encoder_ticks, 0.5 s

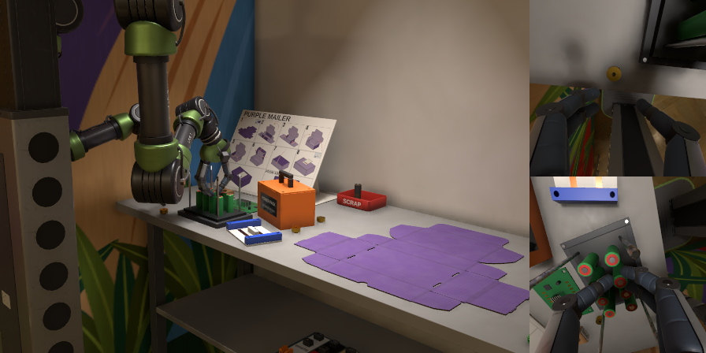R joints -39 -3 119 -29 -90 -133, 406 -18 886, -4 3 -100, -97 25 5, 10, tips 0 -13 144, 12 12 146, -12 16 146. L joints -8 -23 130 40 -98 108, 302 121 857, -1 0 -100, 1 -100 0, 50, tips 0 34 146, 12 -33 147, -12 -33 147. Torso joints 633. Base. Camera -584 -1236 1285, 68 70 -22, 72 -70 1
1606,2009,3402,1723,1021,533,10,0,-13,144,12,12,146,-12,16,146,1960,1784,3531,2503,928,3274,50,0,34,146,12,-33,147,-12,-33,147,633,0,0,2048

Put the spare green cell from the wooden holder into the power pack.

1607,2004,3388,1724,1039,541,0,0,-2,140,12,3,142,-12,1,140,1960,1784,3531,2503,928,3273,50,0,35,146,12,-33,147,-12,-33,147,633,0,0,2048
